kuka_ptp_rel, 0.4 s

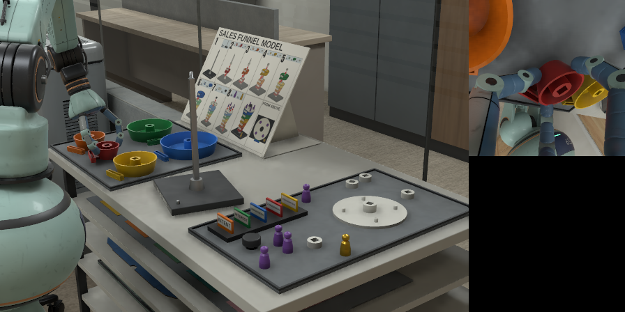R joints -60 52 89 -30 59 155, 285 382 817, 13 -43 -90, 25 -86 45, 48, tips 0 -16 145, 35 19 147, -35 20 147. Torso joints 275. Base. Camera -327 -1188 1389, 51 79 -34, 83 -55 -3

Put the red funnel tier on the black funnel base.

PTP_REL {A1 1.70, A2 -11.69, A3 7.70, A4 0.33, A5 3.29, A6 -2.99}
GRIP(32.9)
